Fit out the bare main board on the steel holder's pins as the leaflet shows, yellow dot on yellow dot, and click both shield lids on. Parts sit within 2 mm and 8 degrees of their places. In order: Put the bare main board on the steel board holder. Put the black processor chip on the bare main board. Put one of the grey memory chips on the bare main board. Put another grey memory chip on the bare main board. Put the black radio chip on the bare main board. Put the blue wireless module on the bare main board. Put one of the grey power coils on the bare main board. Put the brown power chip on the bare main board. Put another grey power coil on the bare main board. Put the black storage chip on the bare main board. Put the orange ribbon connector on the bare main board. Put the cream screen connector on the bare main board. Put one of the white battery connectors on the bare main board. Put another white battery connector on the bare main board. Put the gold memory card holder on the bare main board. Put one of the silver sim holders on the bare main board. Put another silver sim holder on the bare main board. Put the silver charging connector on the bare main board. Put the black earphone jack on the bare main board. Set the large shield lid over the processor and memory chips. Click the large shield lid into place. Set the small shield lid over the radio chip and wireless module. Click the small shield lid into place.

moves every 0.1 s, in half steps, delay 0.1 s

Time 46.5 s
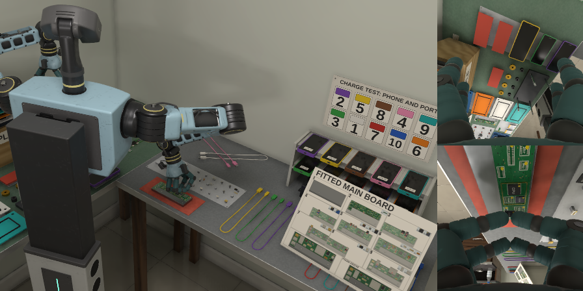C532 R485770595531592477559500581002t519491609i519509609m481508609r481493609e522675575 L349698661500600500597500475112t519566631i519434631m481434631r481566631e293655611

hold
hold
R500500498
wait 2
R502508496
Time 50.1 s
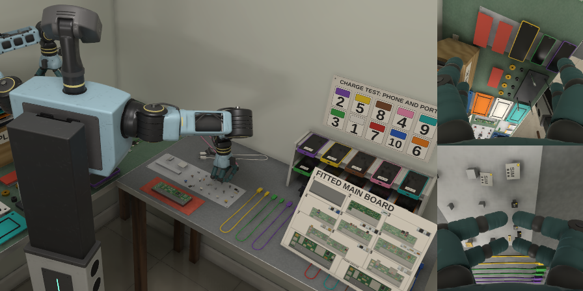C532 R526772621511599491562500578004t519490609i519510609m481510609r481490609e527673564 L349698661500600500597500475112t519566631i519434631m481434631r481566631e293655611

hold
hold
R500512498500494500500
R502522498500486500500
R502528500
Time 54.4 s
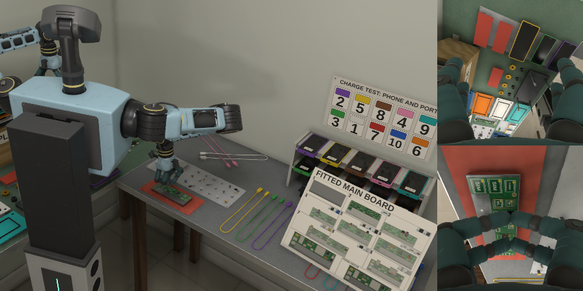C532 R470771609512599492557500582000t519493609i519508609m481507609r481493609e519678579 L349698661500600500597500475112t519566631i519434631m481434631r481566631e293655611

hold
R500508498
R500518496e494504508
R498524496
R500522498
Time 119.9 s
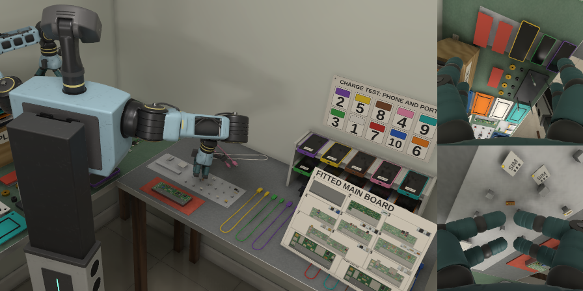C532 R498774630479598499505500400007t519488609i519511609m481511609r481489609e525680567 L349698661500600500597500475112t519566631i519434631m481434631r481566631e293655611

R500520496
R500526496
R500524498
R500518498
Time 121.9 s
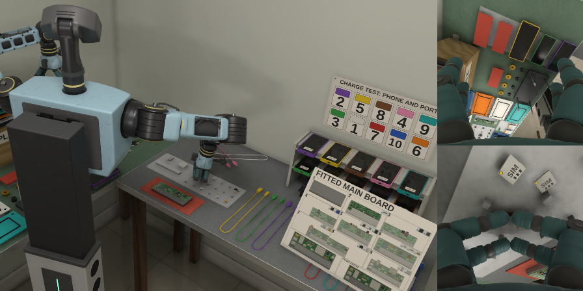C532 R498778630480598499505500400001t519492609i519509609m481508609r481493609e524682568 L349698661500600500597500475112t519566631i519434631m481434631r481566631e293655611

R493472480500484500500
R489476468500472500500
R481480453500462502500e510482482
R476480439500456502500
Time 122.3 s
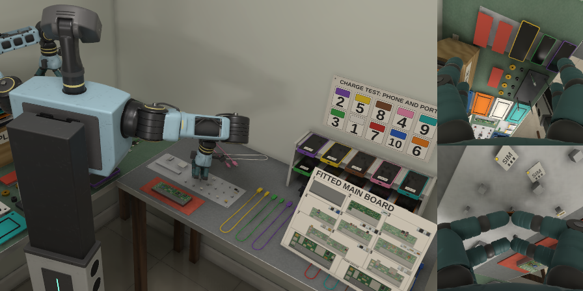C532 R496774625480598497519500402001t519492609i519509609m481508609r481493609e526679565 L349698661500600500597500475112t519566631i519434631m481434631r481566631e293655611

R468482427498454502500
R466484419498454500500
R462488413498454500500
R462490411500452500500
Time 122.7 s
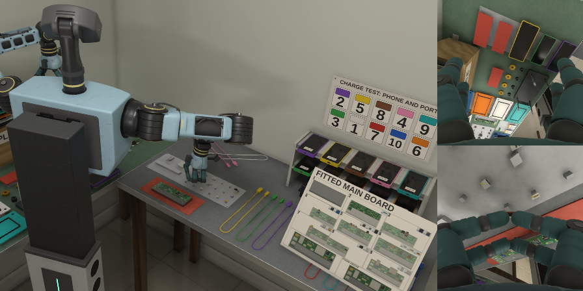C532 R490771613482598491544500410001t519492609i519509609m481508609r481493609e528676559 L349698661500600500597500475112t519566631i519434631m481434631r481566631e293655611

R462492411500452500500
R462494413498452500500
R466498419498454500500
R470500427498456502500
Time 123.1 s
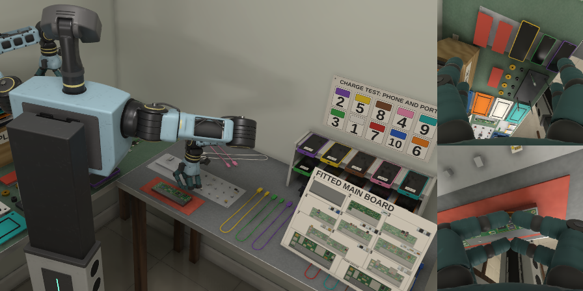C532 R484770598485598487567500426001t519492609i519509609m481508609r481493609e530675553 L349698661500600500597500475112t519566631i519434631m481434631r481566631e293655611

R480502443498464502500
R485504458498470502500
R491504474500480500500
R494502484500486500500
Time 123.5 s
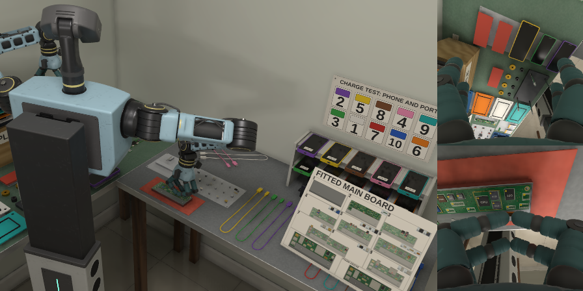C532 R481771590487598484580500440001t519492609i519509609m481508609r481493609e530676550 L349698661500600500597500475112t519566631i519434631m481434631r481566631e293655611

hold
hold
hold
hold
R498510498
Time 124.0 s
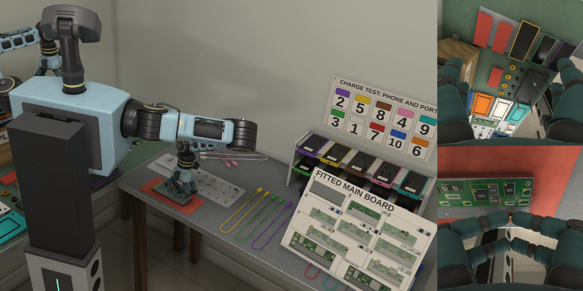C532 R481771589488598483582500443001t519492609i519509609m481508609r481493609e530676550 L349698661500600500597500475112t519566631i519434631m481434631r481566631e293655611

R498518496
R498524496
R498522498
R500518498
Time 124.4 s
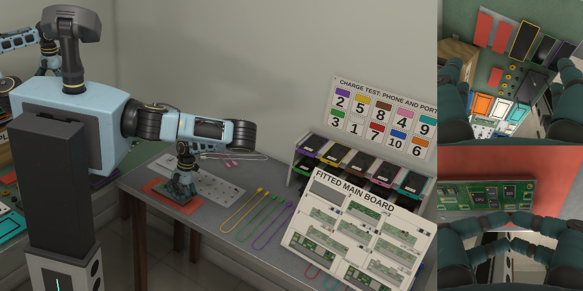C532 R481774589488598483582500442001t519492609i519509609m481508609r481493609e529677552 L349698661500600500597500475112t519566631i519434631m481434631r481566631e293655611

R500512498
Ri500499500
Rt500499500i500501500m500501500r500499500
Rt500498500i500502500m500502500r500498500
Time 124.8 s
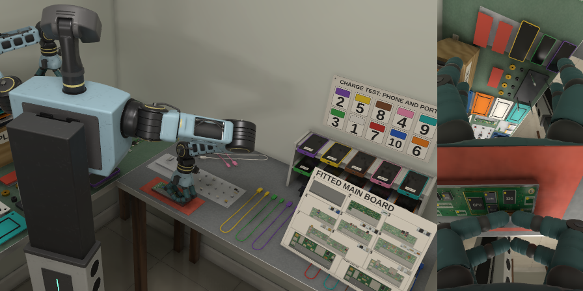C532 R481776589488598483582500442002t519492609i519509609m481508609r481492609e529678552 L349698661500600500597500475112t519566631i519434631m481434631r481566631e293655611

hold
Ri500501500m500502500r500498500
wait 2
R500494498
R502488500t500496500i500503500m500504501r500496501
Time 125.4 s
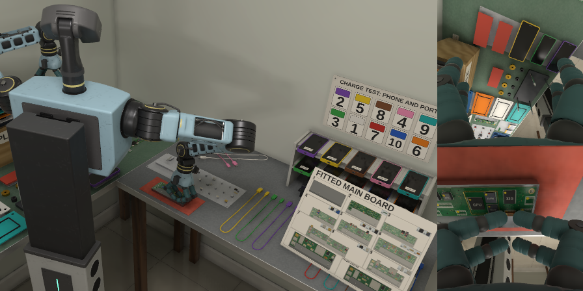C532 R481776589488598483582500442005t519490609i519511609m481510609r481490609e529678552 L349698661500600500597500475112t519566631i519434631m481434631r481566631e293655611

R512482502m500504500r500496500
R530480509498500502500
R558480518496500502500r500498500
R585484528496502502500
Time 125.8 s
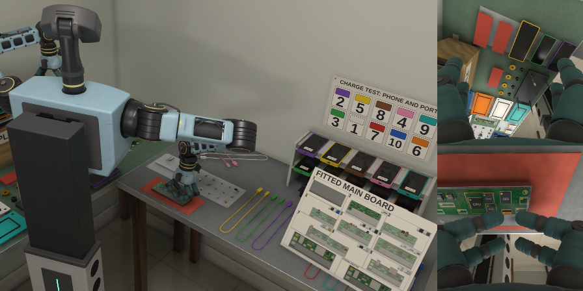C532 R485773591487598482582500442012t519486610i519513609m481514609r481486609e530676550 L349698661500600500597500475112t519566631i519434631m481434631r481566631e293655611

R609490535496502502500
R623496539496502504500e502486502
R629500542496502504500
R631502544496502502500
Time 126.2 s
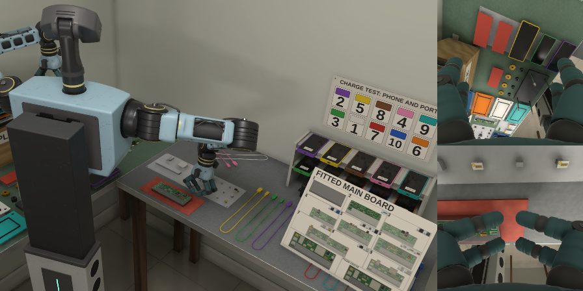C532 R504772597485597480581501441012t519486610i519514609m481514609r481486609e530673549 L349698661500600500597500475112t519566631i519434631m481434631r481566631e293655611

R627506541496502502500
R621508539
R603508533498500500500
R583508526498500500500
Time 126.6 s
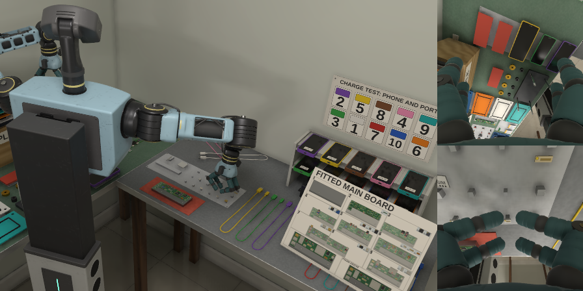C532 R525773604483596478580501441012t519486610i519514609m481514609r481486609e529675554 L350698661500600500597500475112t519566631i519434631m481434631r481566631e293655611

R558506518
R536506511498500500500
R518502504
hold
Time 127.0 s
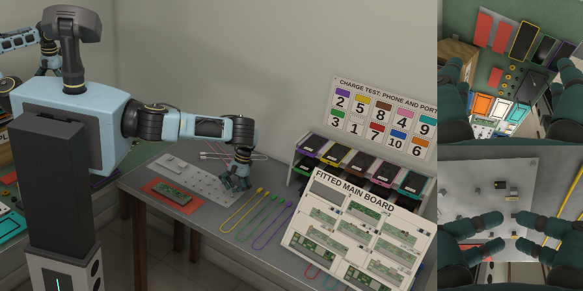C532 R533774607482595476580501441012t519486610i519514609m481514609r481486609e528677559 L350698661500600500597500475112t519566631i519434631m481434631r481566631e293655611

hold
hold
R500512498500500498500
R500522498
R500528498
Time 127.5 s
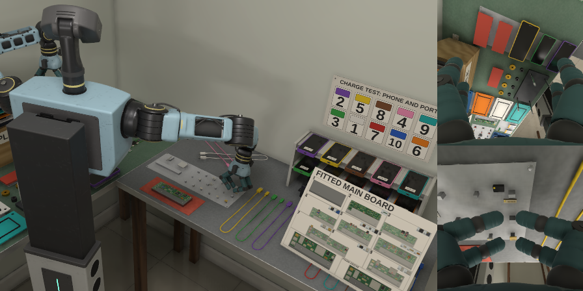C532 R533775607482596476580500441012t519486610i519514609m481514609r481486609e528678560 L349698661500600500597500475112t519566631i519434631m481434631r481566631e293655611

R498524500
R498518498
R498510498
hold
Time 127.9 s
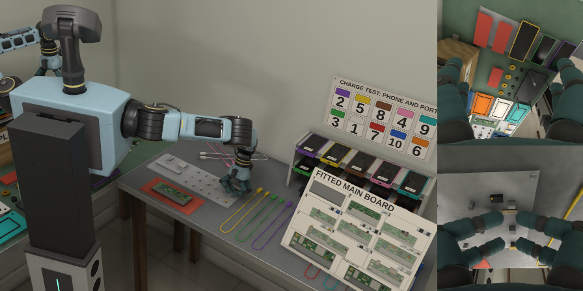C532 R533779607483596476580500441012t519486609i519514609m481514609r481486609e527680561 L350698661500600500597500475112t519566631i519434631m481434631r481566631e293655611

R498502498
Ri500501500
R500502498t500505500i500495500m500495500r500505500
hold
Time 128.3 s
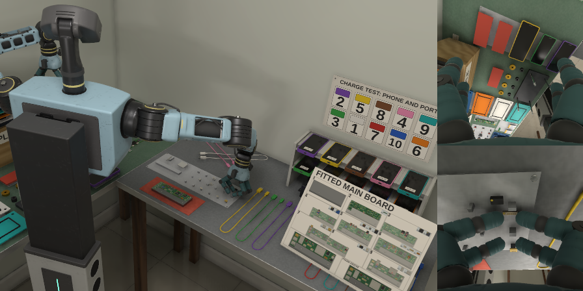C532 R533779607483596477580500441010t518487609i519513609m481514609r481487609e527680561 L349698661500600500597500475112t519566631i519434631m481434631r481566631e293655611

Rt500505500r500505500
Rt500500501i500500501m500495500r500505500
Rt500500499m500495500r500505500
Ri500500499m500495500r500505500
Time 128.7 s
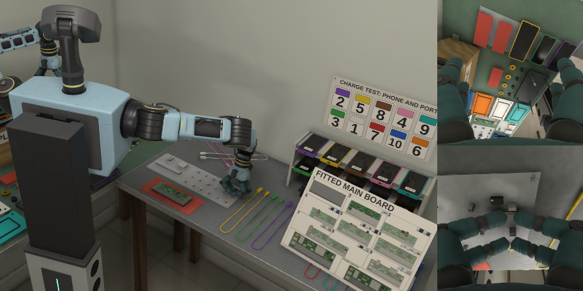C532 R533779607483596477580500441006t518489610i519511609m481508609r481493609e527680561 L349698661500600500597500475112t519566631i519434631m481434631r481566631e293655611

Rt500502499i500498499m500500499r500500499
Rt500502500m500501499
Ri500499500
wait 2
R500496498
R498490496
R492478496
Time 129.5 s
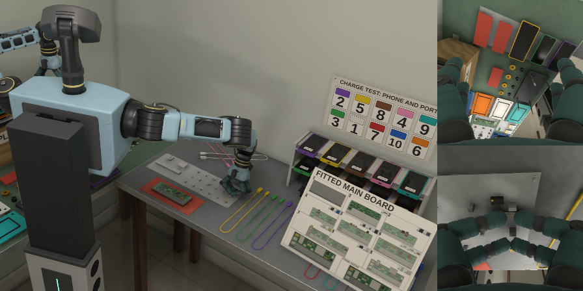C532 R533779607483596477581500441006t519490610i519512609m481508609r481492608e527679561 L349698661500600500597500475112t519566631i519434631m481434631r481566631e293655611

R478470495i500498499
R448466495
R416468492
R388472489
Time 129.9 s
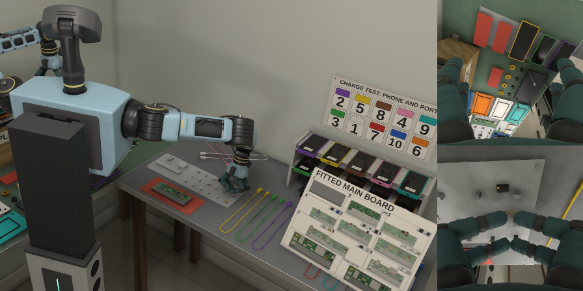C532 R529775606483596477581500441006t519490610i519512610m481508609r481492608e529676557 L350698661500600500597500475112t519566631i519434631m481434631r481566631e293655611

R372478487500498500500e504486492
R364484486e500492504
R360486486e498496514
R360490484e493504526
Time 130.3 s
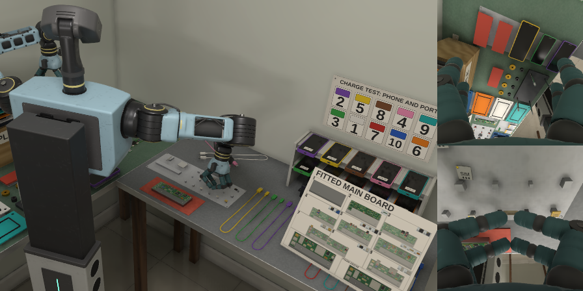C532 R508771605484596477581499441006t519490610i519512610m481508609r481492608e529674556 L349698661500600500597500475112t519566631i519434631m481434631r481566631e293655611

R360492484
R364496484500498502500
R368496486
R386500487
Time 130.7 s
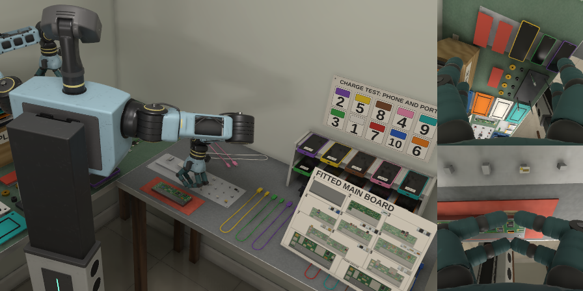C532 R485770603484596476581499442006t519490610i519512610m481508609r481492608e527676562 L349698661500600500597500475112t519566631i519434631m481434631r481566631e293655611

R408502490
R438502492500500502500
R460502493
R480502495
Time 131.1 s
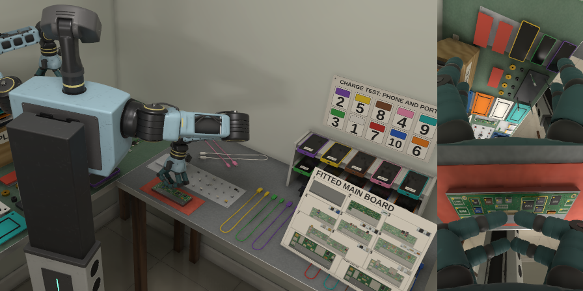C532 R470770601484596476582499442006t519490610i519512610m481508609r481492608e525679568 L349698661500600500597500475112t519566631i519434631m481434631r481566631e293655611

hold
hold
hold
R500508498
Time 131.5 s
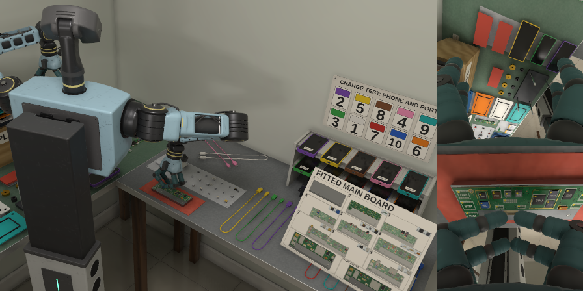C532 R468770601484596476582500442006t519490610i519512610m481508609r481492608e525679568 L349698661500600500597500475112t519566631i519434631m481434631r481566631e293655611

R500516498500498502500
R500522498
R500520498
R500516498500500500500
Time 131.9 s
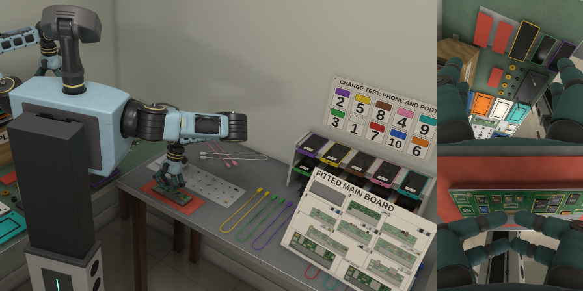C532 R468774601483596476582500443006t519490610i519512610m481508609r481492608e524680569 L349698661500600500597500475112t519566631i519434631m481434631r481566631e293655611

R500510498t500501499
R500506498t500500499i500499500
Rt500499500i500501500m500501500r500499500
Rt500497500i500504500m500504500r500496500
